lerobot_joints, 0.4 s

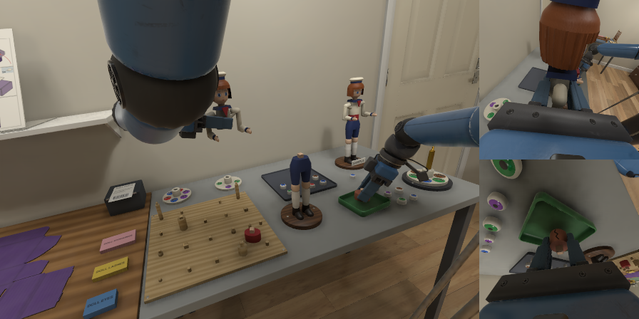R joints 39 -8 80 27 -66 -82, 377 -334 770, 36 24 -90, -56 83 0, 32. L joints 1 29 56 74 -97 83, 577 12 1049, -12 -95 -27, -99 13 0, 34. Torso joints 806. Base. Camera 56 286 1173, 80 -47 -37, -54 -83 -11
{"right_j1.pos": 38.6, "right_j2.pos": -7.9, "right_j3.pos": 79.7, "right_j4.pos": 27.1, "right_j5.pos": -66.0, "right_j6.pos": -82.3, "right_grip.pos": 34, "left_j1.pos": 1.0, "left_j2.pos": 29.4, "left_j3.pos": 55.9, "left_j4.pos": 73.5, "left_j5.pos": -96.8, "left_j6.pos": 83.2, "left_grip.pos": 36, "t1.pos": 806.4, "forward.pos": 0.0, "left.pos": 0.0, "turn_left.pos": 0.0}

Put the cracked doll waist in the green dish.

{"right_j1.pos": 38.6, "right_j2.pos": -6.8, "right_j3.pos": 75.5, "right_j4.pos": 27.7, "right_j5.pos": -63.1, "right_j6.pos": -83.8, "right_grip.pos": 24, "left_j1.pos": 1.0, "left_j2.pos": 29.4, "left_j3.pos": 56.0, "left_j4.pos": 73.6, "left_j5.pos": -96.9, "left_j6.pos": 83.3, "left_grip.pos": 26, "t1.pos": 806.5, "forward.pos": 0.0, "left.pos": 0.1, "turn_left.pos": 0.0}
